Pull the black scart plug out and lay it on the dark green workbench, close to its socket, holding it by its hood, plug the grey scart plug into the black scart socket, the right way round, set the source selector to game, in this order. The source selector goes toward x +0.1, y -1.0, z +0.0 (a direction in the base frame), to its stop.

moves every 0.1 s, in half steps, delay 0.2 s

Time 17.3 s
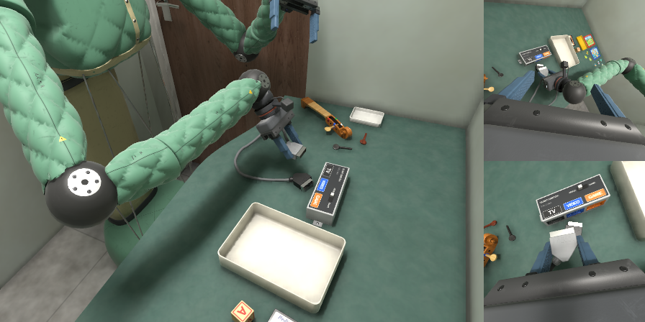C543 R526661425550581468447499415046e419605346 L525588456492563422414456474110e490645575

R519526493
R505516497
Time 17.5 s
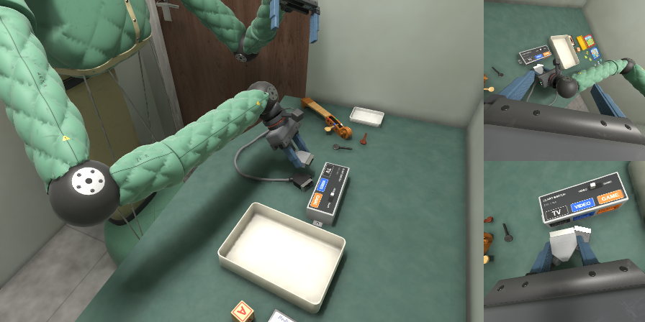C543 R531668424552581472453499412046e419605347 L525588456492563422414456474110e490645575

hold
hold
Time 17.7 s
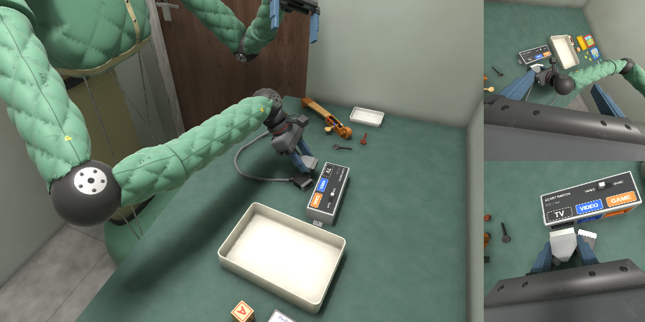C543 R534671423553581474456499410046e419606348 L525588456492563422414456474110e490645575

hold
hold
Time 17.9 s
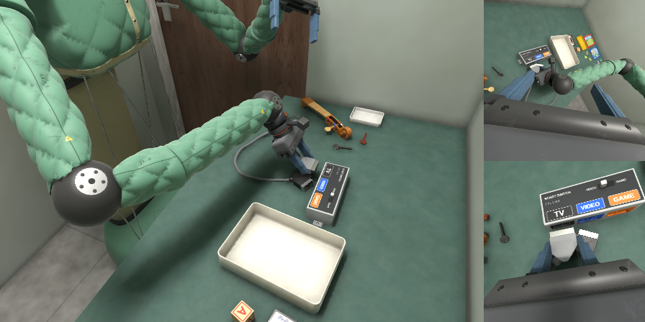C543 R534672424553580474457500410046e419606348 L525588456492562422414456474110e490645575

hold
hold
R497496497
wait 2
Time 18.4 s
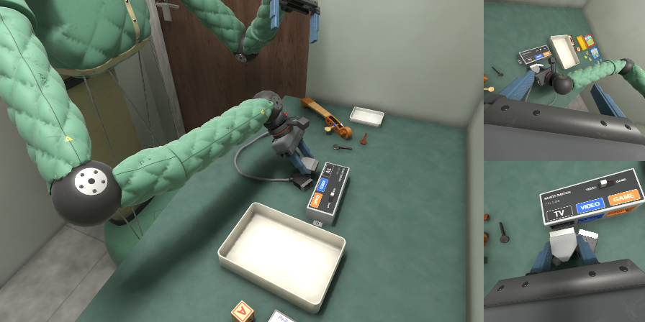C543 R534672423553581474457500410046e419606348 L525588456492562422414456474110e490645575

R497496501
R507498517
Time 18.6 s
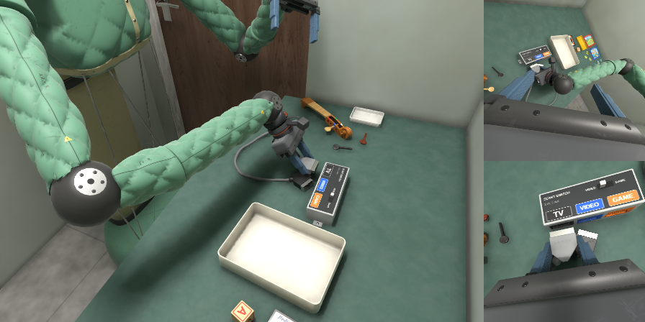C543 R534672423553581474457500410046e419606348 L525588456492562422414456474110e490645575

R515502530
R515514530
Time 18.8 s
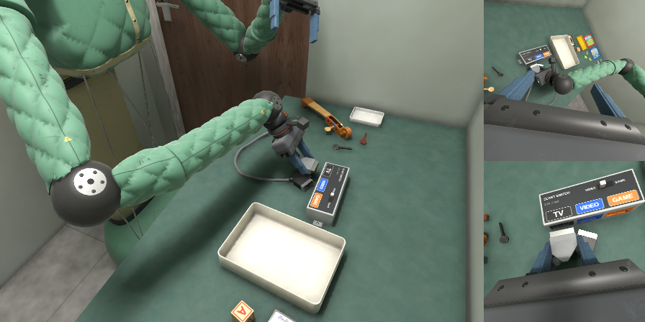C543 R534672423553581474457500410046e419606348 L525588456492562422414456474110e490645575

R509524518
R500526506
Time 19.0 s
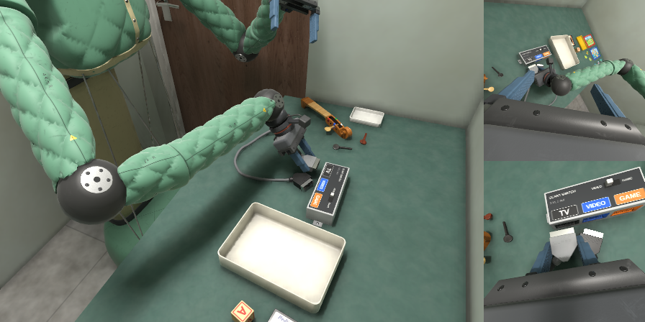C543 R536673427553581474457500410046e422607350 L525588456492563422414456474110e490645575

R493518489
R488508477
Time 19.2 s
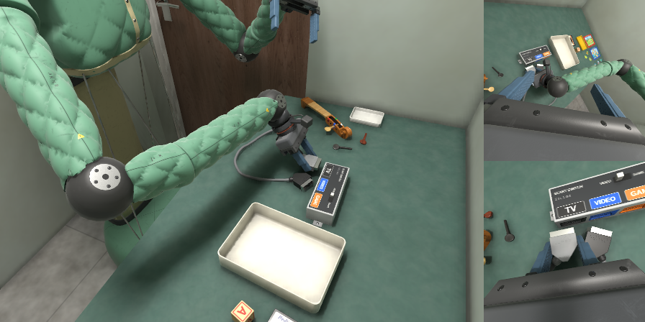C543 R538675429553581474457499410046e423609353 L525588456492562422414456474110e490645575

R486500472
R484498472
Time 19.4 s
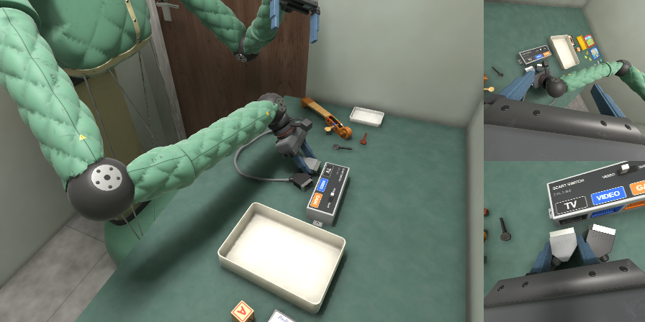C543 R537678428553581474456499410046e422610353 L525588456492562422414456474110e490645575

R484498472
R486496472
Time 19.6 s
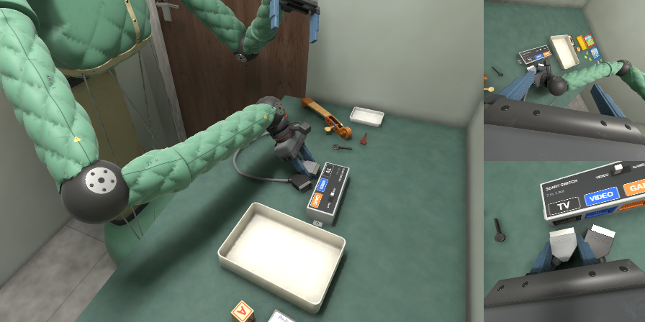C543 R536678425553581474457500410046e420609351 L525588456492563422414456474110e490645575

R490492480
R498486499
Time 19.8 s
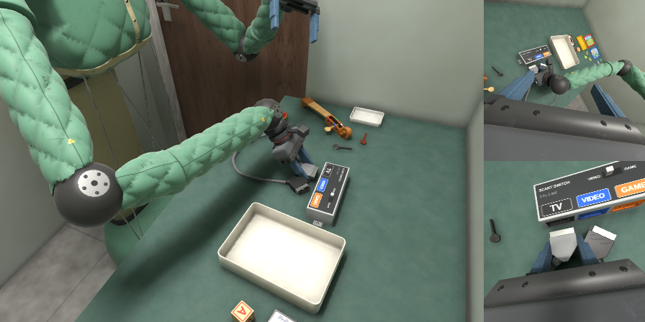C543 R534678422553581474457500410046e418609349 L525588456492562422414456474110e490645575

R505482516498498499500
R507484519
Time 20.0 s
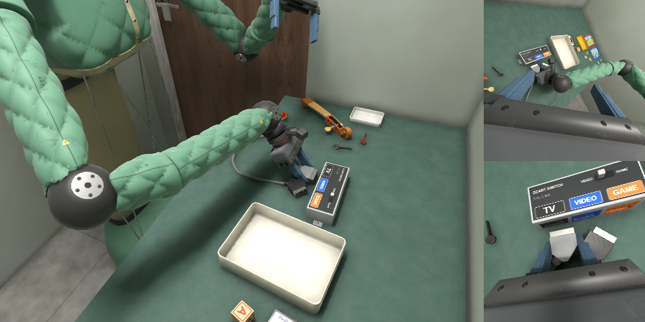C543 R533678420553581474457500410046e417608347 L525588456492562422414456474110e490645575

R503488509
R499492502
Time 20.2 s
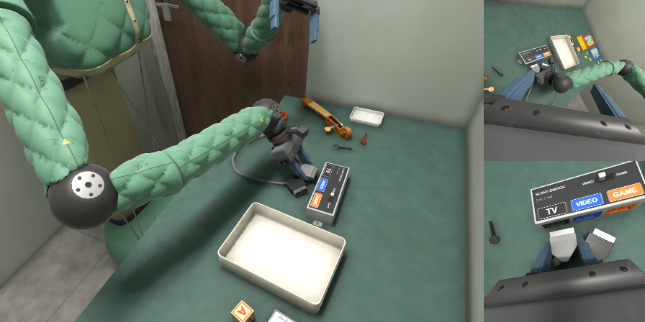C543 R534677422553580474457499410046e418607348 L525588456492563422414456474110e490645575

hold
hold
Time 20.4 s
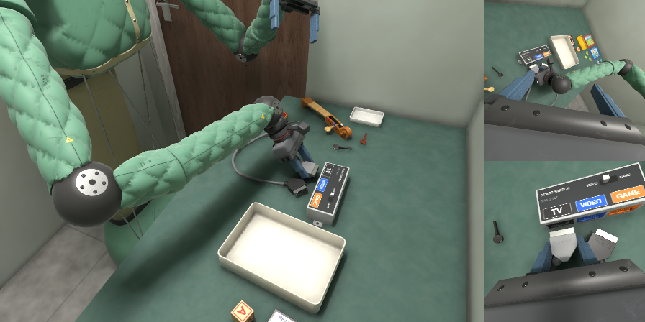C543 R535676423553580474457499410046e419607348 L525588456492562422414456474110e490645575

hold
R501502498
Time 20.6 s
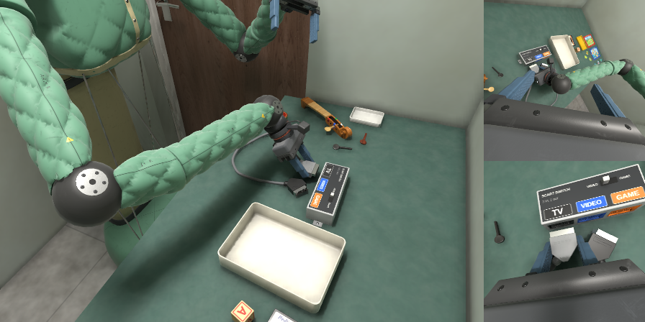C543 R535675423554580474457499410046e419607348 L525588456492562422414456474110e490645575

R506508496
R508506496
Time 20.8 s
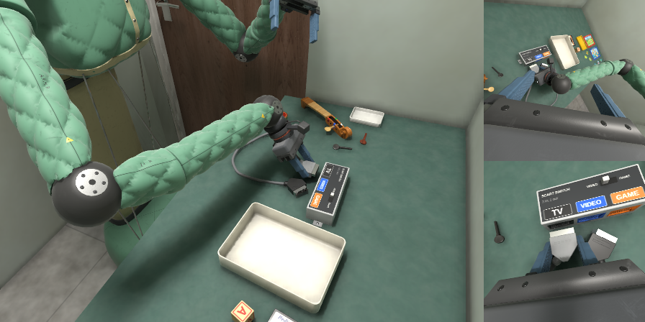C543 R535675423554580474457499410046e419607348 L525588456492562422414456474110e490645575

R506502496
R503498497
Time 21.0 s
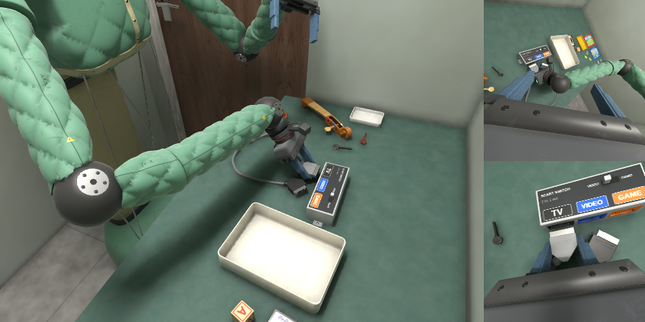C543 R536677422553580474457499410046e419607349 L525588456492562422414456474110e490645575

hold
R498496499
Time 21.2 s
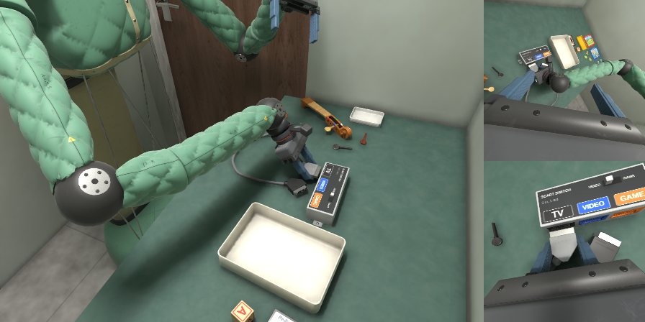C543 R537677422553580474457499410046e420608349 L525588456492562422414456474110e490645575

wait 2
R501496496
R506496494
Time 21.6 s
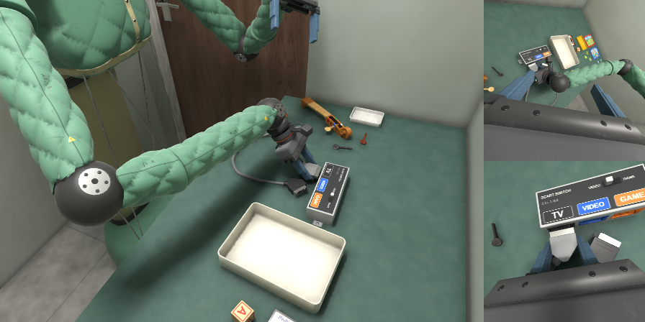C543 R537677422554580474457499410046e420607349 L525588456492562422414456474110e490645575

R511498493
R513498494
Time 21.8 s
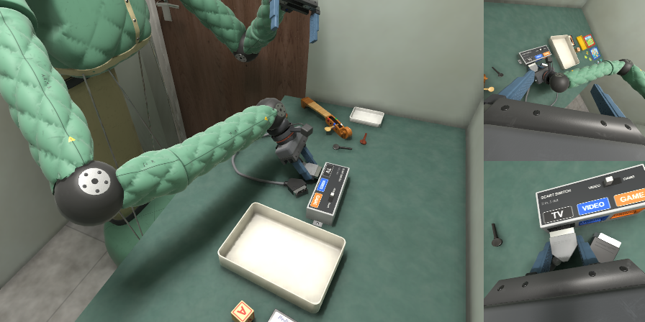C543 R537677422554580474457499410046e420607349 L525588456492562422414456474110e490645575

R508496494
hold
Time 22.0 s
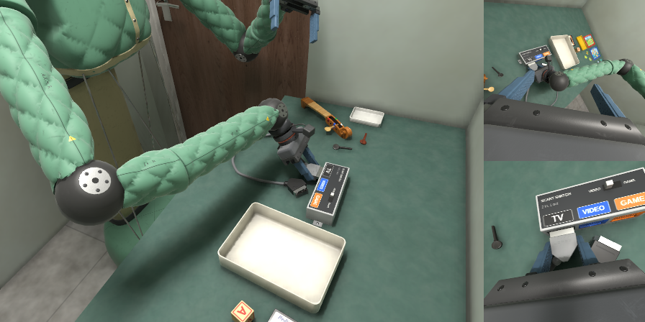C543 R538677421553580474457499410046e420607349 L525588456492562422414456474110e490645575

hold
R506496496
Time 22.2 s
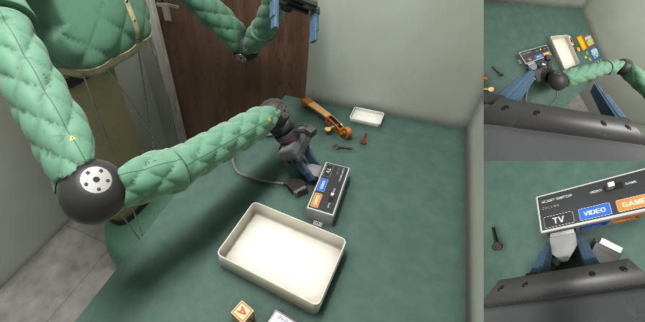C543 R539677421553581474457499410046e421607349 L525588456492562422414456474110e490645575

R508496494
R511496493501500498500
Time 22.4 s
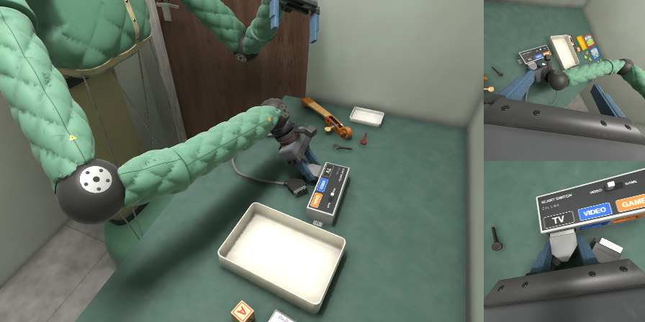C543 R539677421553581474457499410046e421607349 L525588456492563422414456474110e490645575

R513496492
R514496490
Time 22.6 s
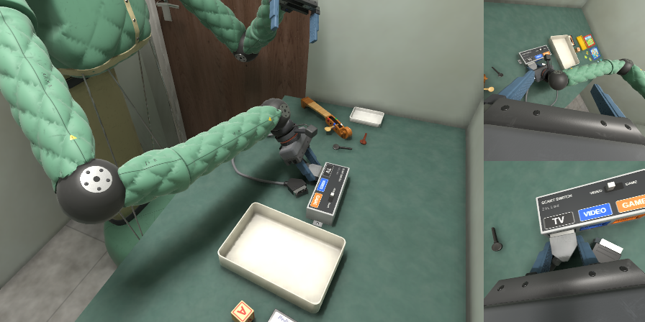C543 R539677421553581474457499410046e421607349 L525588456492562422414456474110e490645575

R516496488
R518496489
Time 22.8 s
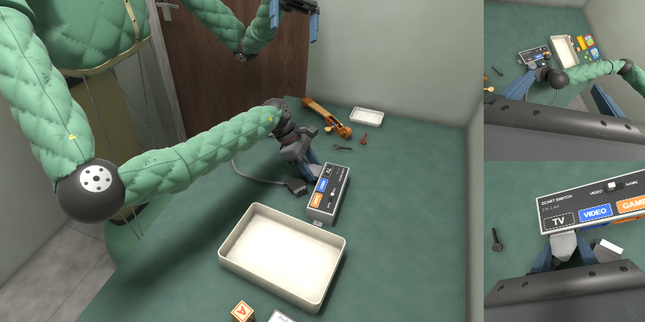C543 R539677421552581475457499410046e421607349 L524588456492562422414456474110e490645575

hold
hold
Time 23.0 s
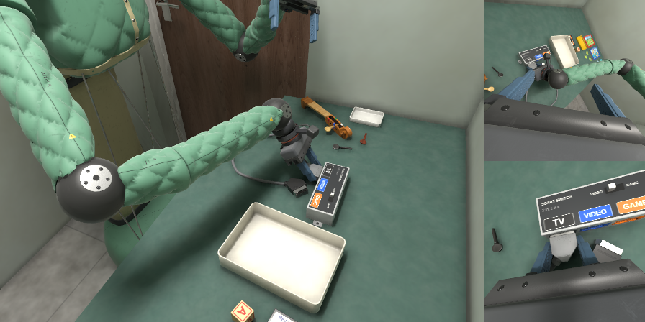C543 R540677420552582475457499410046e421607349 L524588456492562422414456474110e490645575

hold
R506496496
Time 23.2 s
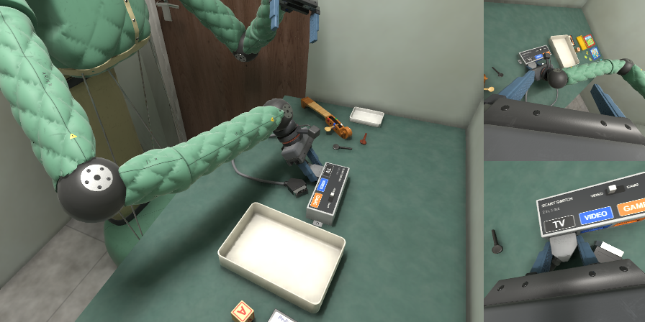C543 R540677420552581475457499410046e421607350 L525588456492563422414456474110e490645575

R501496496
R496496499
R494496500
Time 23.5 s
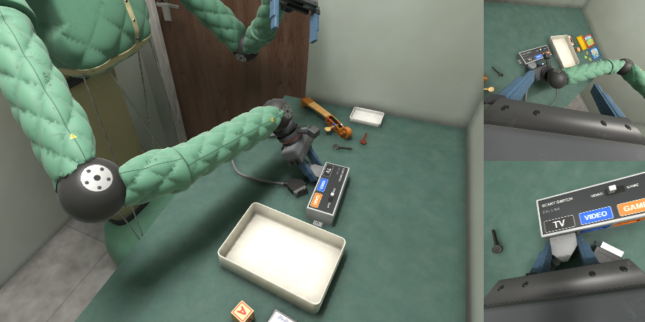C543 R540677420553581475457499410046e421607350 L525588456492562422414456474110e490645575

R493496502
hold
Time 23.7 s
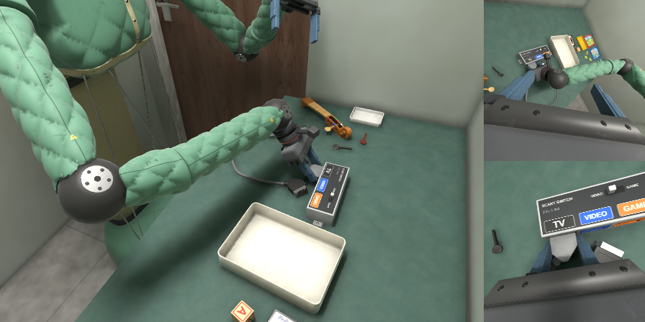C543 R540677420553581474457499410046e421607349 L525588456492563422414456474110e490645575

hold
hold
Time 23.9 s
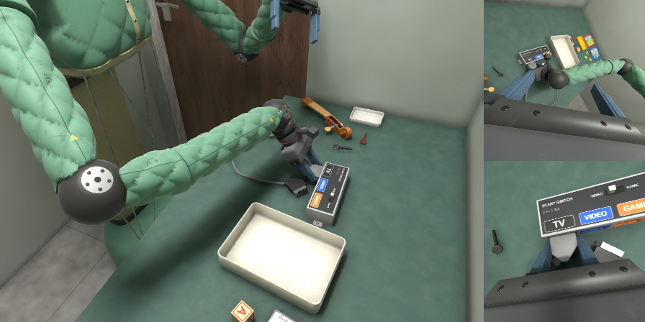C543 R540677420554580474457499410046e421607349 L525588456492563422414456474110e490645575

R498496499
hold
hold
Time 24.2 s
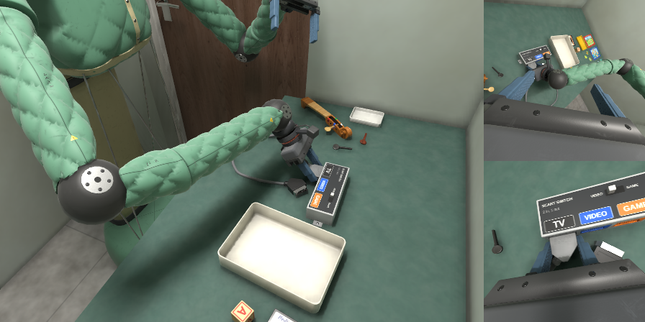C543 R540677420554580474457499410046e421607349 L525588456492562422414456474110e490645575

R496496499
R496496499500500500516
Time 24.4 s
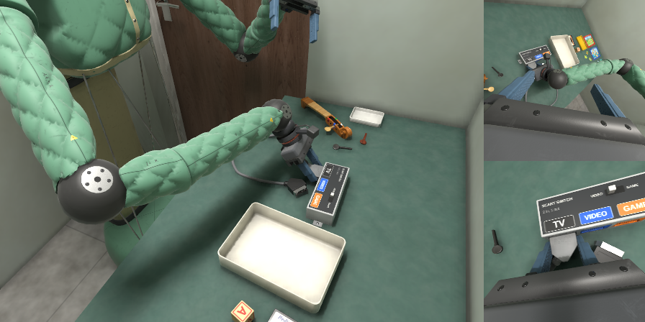C543 R540677420553580474457499410046e421607349 L524588456492562422414456474110e490645575

hold
hold
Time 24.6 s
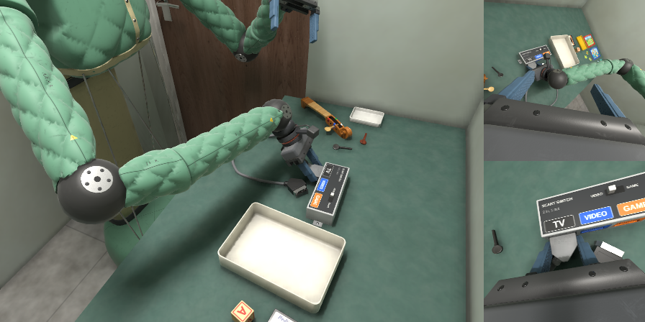C543 R540677420553580474457499410046e421607349 L525588456492562422414456474110e490645575

hold
R497496501
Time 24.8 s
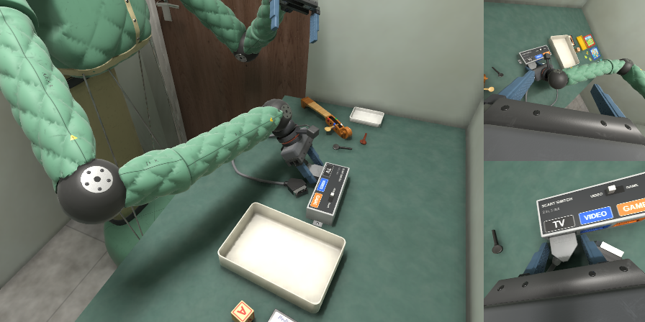C543 R540677420553581474457499410062e421607349 L525588456492562422414456474110e490645575

R495482503
R491464501500500500496
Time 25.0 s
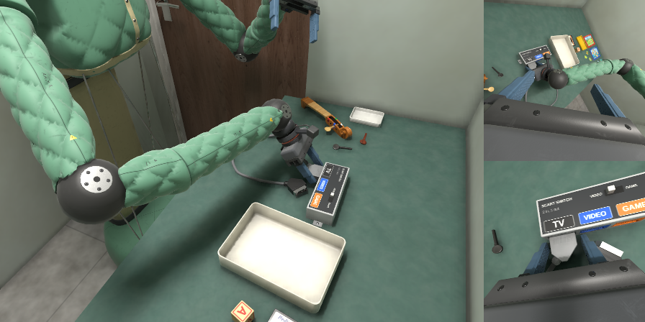C543 R540677420553581474457499410062e421607349 L525588456492562422414456474110e490645575

R490442497
R494430492500500500478
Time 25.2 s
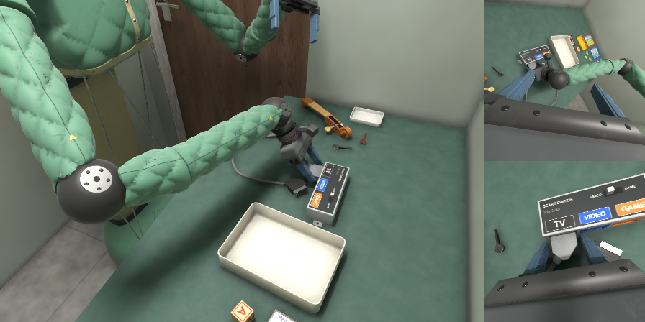C543 R540675420553581474457499410062e421606349 L525588456492562422414456474110e490645575

R507444473
R518470451499500497483
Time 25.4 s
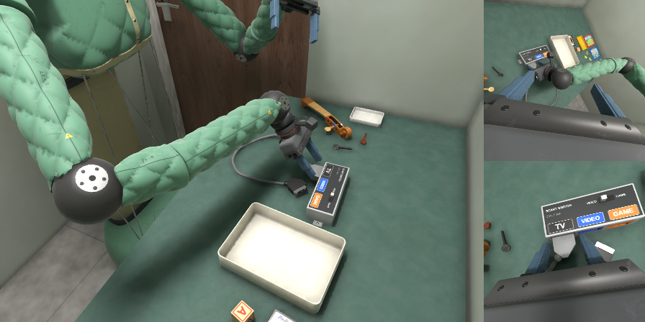C543 R539669420553580474457499410048e421604347 L525588456492562422414456474110e490645575

R525490436
R526494433499500496486
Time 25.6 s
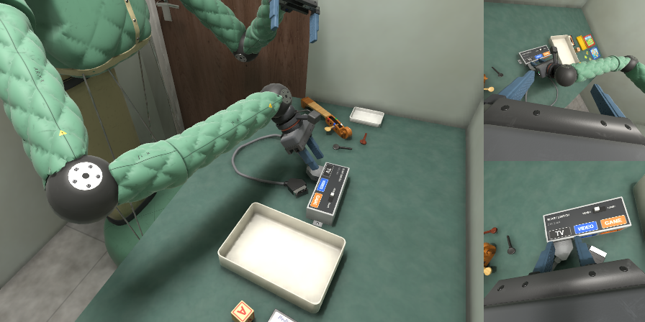C543 R540664417553580474457499410029e421601345 L525588456492562422414456474110e490645575

R525496435
R523498436499500497495
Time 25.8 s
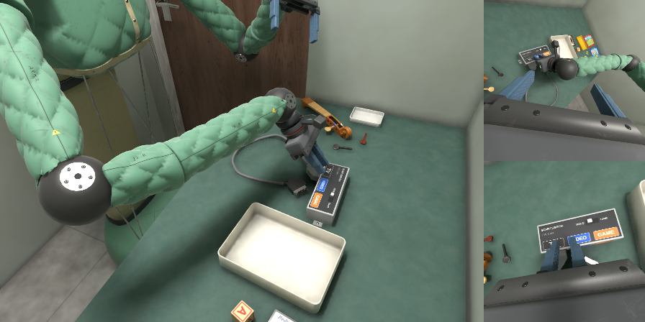C543 R543663410554580474457499410012e419599343 L525588456492563422414456474110e490645575

R517502455
R511512472501500498500
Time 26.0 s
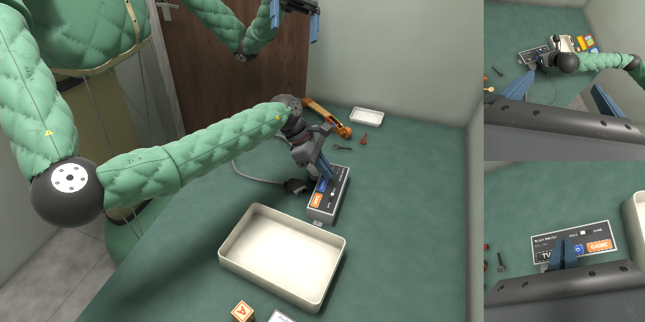C543 R546663403555579473457500410000e418597341 L525588456492563422414456474110e490645575

R504520487
R500522494
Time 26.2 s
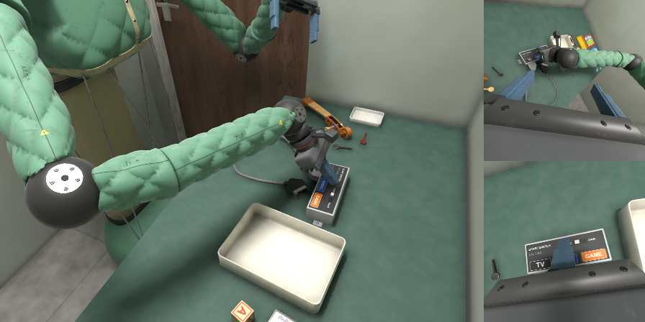C543 R548664398555579473457499410000e417596340 L525588456492563422414456474110e490645575

R497514501
hold
